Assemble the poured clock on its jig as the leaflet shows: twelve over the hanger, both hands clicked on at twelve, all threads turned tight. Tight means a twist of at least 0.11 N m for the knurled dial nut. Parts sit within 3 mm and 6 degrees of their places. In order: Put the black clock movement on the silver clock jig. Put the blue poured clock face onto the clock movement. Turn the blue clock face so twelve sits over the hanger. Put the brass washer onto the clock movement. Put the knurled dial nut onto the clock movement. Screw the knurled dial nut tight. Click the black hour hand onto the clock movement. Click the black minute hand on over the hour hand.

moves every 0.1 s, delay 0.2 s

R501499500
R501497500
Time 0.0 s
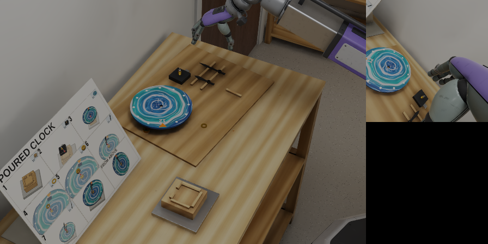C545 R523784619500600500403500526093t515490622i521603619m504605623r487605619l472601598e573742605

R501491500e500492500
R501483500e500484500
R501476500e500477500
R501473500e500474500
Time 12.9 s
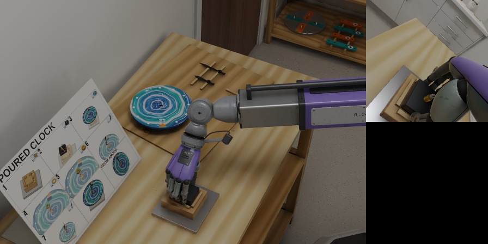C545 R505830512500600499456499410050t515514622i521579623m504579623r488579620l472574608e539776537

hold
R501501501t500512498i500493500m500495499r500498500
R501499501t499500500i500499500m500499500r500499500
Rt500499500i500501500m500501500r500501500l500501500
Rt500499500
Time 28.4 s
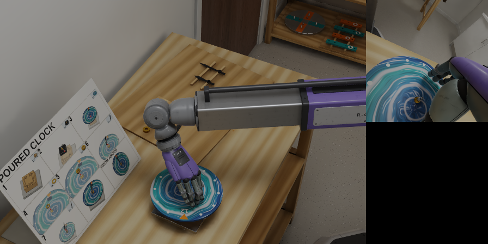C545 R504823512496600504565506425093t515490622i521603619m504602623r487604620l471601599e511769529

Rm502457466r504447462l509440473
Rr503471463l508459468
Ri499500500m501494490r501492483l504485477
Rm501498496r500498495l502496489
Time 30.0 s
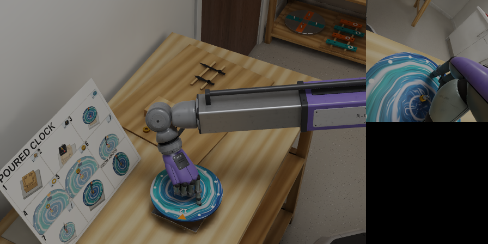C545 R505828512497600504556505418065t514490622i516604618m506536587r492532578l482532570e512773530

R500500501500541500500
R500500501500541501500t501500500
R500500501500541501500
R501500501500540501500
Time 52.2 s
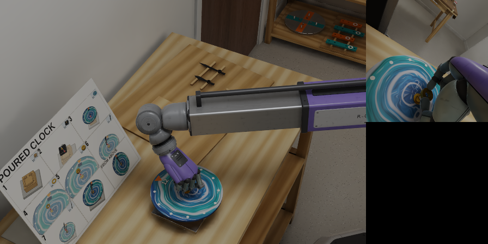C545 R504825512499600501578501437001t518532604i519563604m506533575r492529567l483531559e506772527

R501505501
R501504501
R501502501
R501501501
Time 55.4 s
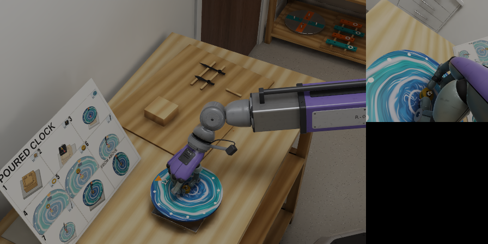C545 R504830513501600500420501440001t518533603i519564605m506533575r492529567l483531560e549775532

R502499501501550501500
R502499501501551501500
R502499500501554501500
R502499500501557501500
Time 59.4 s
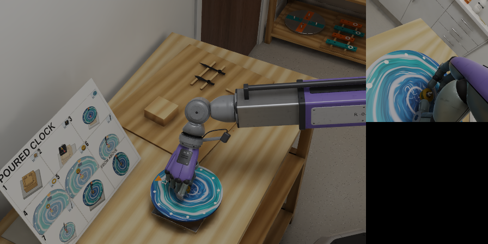C545 R504830513499600502471501404008t518528605i518567605m507536586r492531578l482532570e537775538

R500498499499442498500
R500499499500447498500t499504499i500497499
R501499500500456499500t499505499i500495499
R501499500500471499500
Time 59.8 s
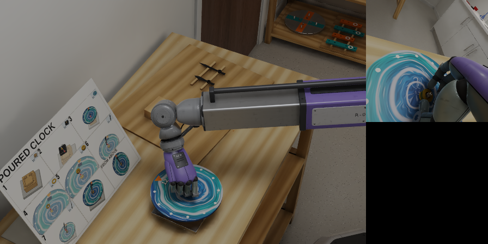C545 R504830512499600500551501414008t518528605i518567605m507536587r492531578l482532570e515776535

R501499500t500499500i501496500
R501500500500505499500t500500499i500498499
R501500501500521499500t501504497i501494497m500499497r500499497l501500498
R500499502500535500500t501510496i502491495m500498496r500499496l501499496
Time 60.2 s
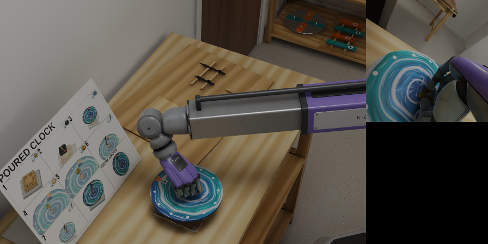C545 R504830512499600500577500436004t517531604i518563605m507536587r492531578l482532570e506776527

R501499502500547500500t501511496i502490495m500498496l502499496
R501499502500555500500t501512495i502489495m500498496r500499496l502499496
R501500502499558501500i501490496m500498496r500499496l502500496
R502500502499558501500m500498496r500499496l501499496
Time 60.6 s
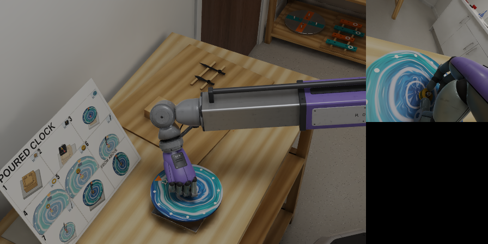C545 R504830512500600501531501405001t517532604i519561603m507534583r492530575l483531566e514776535

R502500502500557501500i502490495m500499496r500499496l501499496
R502501502500558501500m500499496r500499496l500499496
R502501502500557501500t500508495i501492496m500499496r500499496
R502501501500555501500t500505497i501495498m500500497r500500496l500501499
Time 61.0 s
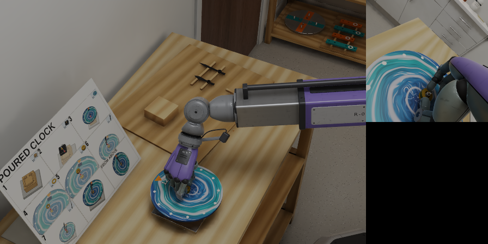C545 R504830513501600500450501413000t518532605i519561604m507533578r492529571l484530561e536775538

R502501501501552501500t499503498i500497499m500501499r500501498l500501502
R503501501501550501500m500501502r499501501l500501504
R502501501501550501500
R502501501501551501500i501496499m500501503r499501502l500500504
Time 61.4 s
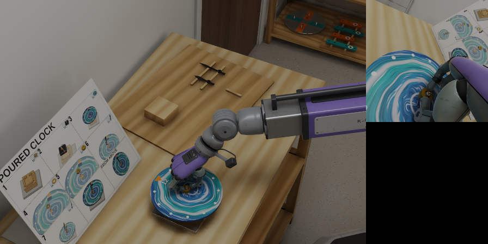C545 R505830513501600500403501474000t518533604i518562604m507533575r492529568l483531560e554775527

R502501501501552500500m500501503
R502501501501555500500t500503498l500500503
R501501501501557500500
R501501500501558500500
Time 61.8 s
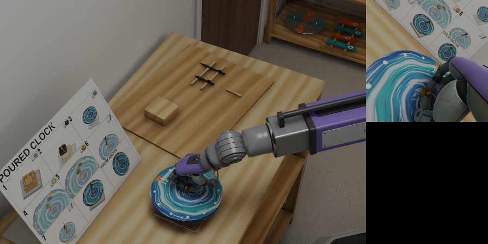C545 R505830513501600499412501547000t518533604i519562604m507534579r491530571l483531563e556775511

R501501500501557499500
R501502500501558499500
R501501500501558499500
R501501500501556499500
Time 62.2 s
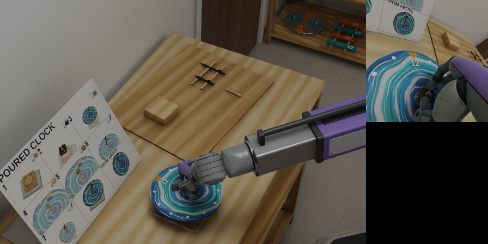C545 R505830512499600499475501597000t519532604i519562604m507534579r491530572l482531564e543775495

R500501501500549498500
R501501501500539498500
R501501501500523499500
R501501502500509499500
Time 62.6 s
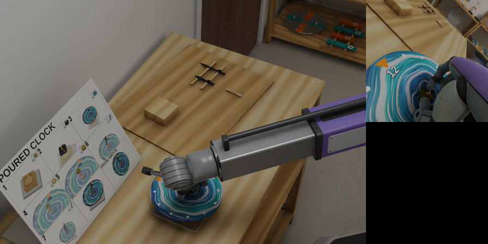C545 R505830512499600500548500588001t518532604i519562604m507534579r491530572l482531564e522776492

hold
hold
R502501501t500502499i500498500r500500499
R501500501499499500500t500501500i500499500r500500499l500500501
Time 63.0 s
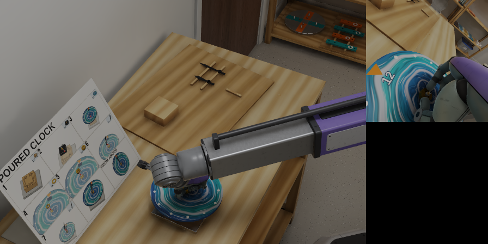C545 R505829512500600501560500580001t518532604i519562604m507534579r491530572l482531564e516776493

Rt500499500i500501500r500500499l500500499
R501500501500497500500r499500500l501500500
R501500501500485500500t500498500i500502500r499500500l501500500
R502499501500472500500t500498500r500500501
R502499501500458500500t500496500i499503501r501500500
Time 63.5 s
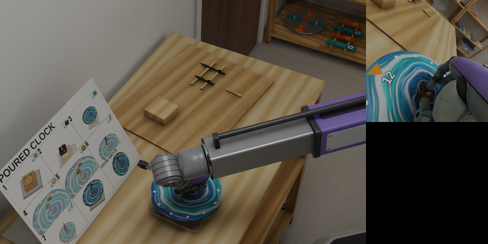C545 R505830512500600500558500582001t518532604i519562604m507534580r491530571l482531563e517776493

R501499502500448500500t500498500
R501498502500444500500i500502500r500500499
R501498501500443501500i500501500m500500501r499500500l500500501
R501499501500443501500m500501503r499500503l500500502
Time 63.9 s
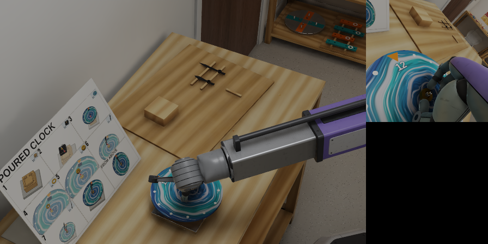C545 R505830512501600500505500600006t518528604i518565604m507534580r492530572l483531564e531776492

R501499502500443501500m499502505r500501503l500502504
R501498502499443501500m499502505r500501503l500502504
R500498502499443502500r500501503l500502504
R500498502499446502500m500501503
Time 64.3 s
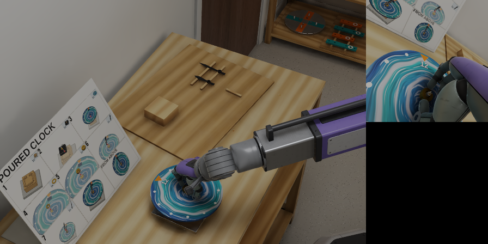C545 R505830513502600500430501571007t518528604i518566604m507535582r491530575l482531565e551775501

R500498502499449501500t499500500
R499498502499449501500i499500501l500500501
R499498501498449501500l500500501
R499498501498448501500
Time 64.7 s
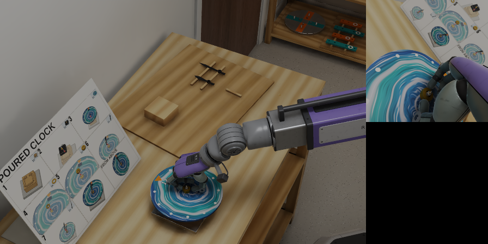C545 R505830513501600501400501501008t518528604i518567605m506536586r491532578l482532569e557775519

R499498500498445500500l500500501
R499499500498443500500l500500501
R499499500498443500500
R499498500499442499500
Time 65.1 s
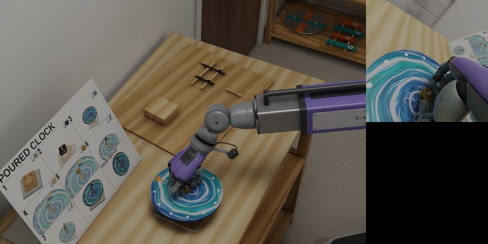C545 R505830513500600502428501431008t517528604i518567606m506536587r491532578l482532569e547775533

R499498500499443499500
R500498500499443499500
R501498500500443499500
R501498499500447498500t500504499i500496499
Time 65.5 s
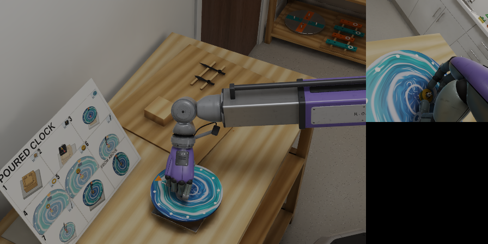C545 R504830512499600501503501400008t517528605i518567606m506536587r491532578l482532570e525776538

R500499500500457498500t500505500i501495499
R500499500500470499500i501495499
R501499500t500499500i500499500
R501500500500505499500t501502498i501495498m500500499r500499499l501500500
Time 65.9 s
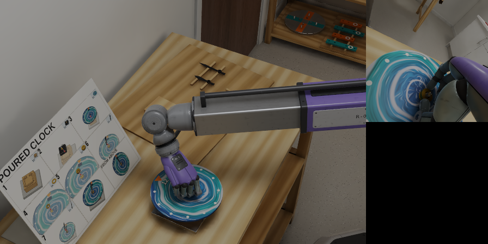C545 R504830512499600500569501428005t517530604i518564605m506536587r491532578l482532570e508776530

R501500501500521499500t501507496i502492495m500498496r500499496l501499497
R501499502500535500500t501511495i502489494l502499496
R501499502500547500500m500498496r500499496
R501499502500555500500t501512495i502489495m500498496r500499496l502500496
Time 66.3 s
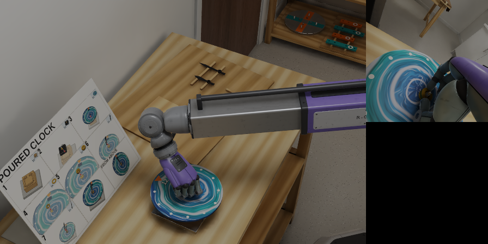C545 R504830512500600500568500426003t518531604i519563605m506536585r491531577l482532569e508776530

R501500502499558501500t501512494i502491496m500498496r500499496l501500496
R502500502499558501500m500499496r500499496
R502500502500557501500m500499496r500499496l501499496
R502501501500557501500m501499496r500499496l501500496
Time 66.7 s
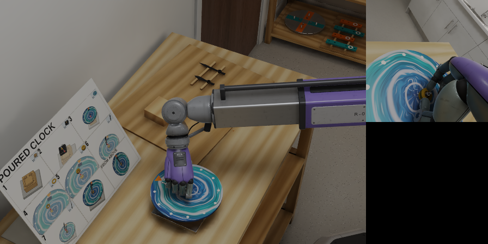C545 R504830512500600501500501400001t518531605i520561603m506533580r491530573l483531563e525776538

R503501501500557501500t501512493m501499496r500499496
R503501501500556501500m500499496r500499496l500500498
R503501500500552501500t501509494i500493497m500500497r500500496l500500499
R503501500501551501500t501506496i499495499m500501498l500500501
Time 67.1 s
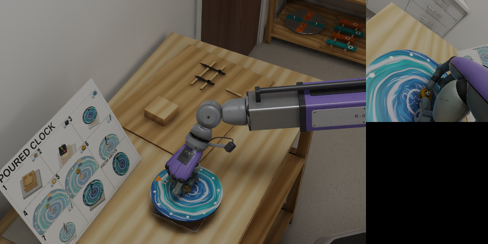C545 R504830513501600500426501433000t518532605i520561604m507532576r492529569l484531559e547775534

R502501499501549501500t501504497i499497500m500501501r500501499l500500503
R502501499501550501500m500502504r500501502l500500505
R502501500501553500500m500501505r500501503l500500506
R501501500501556500500m500501505r500501503
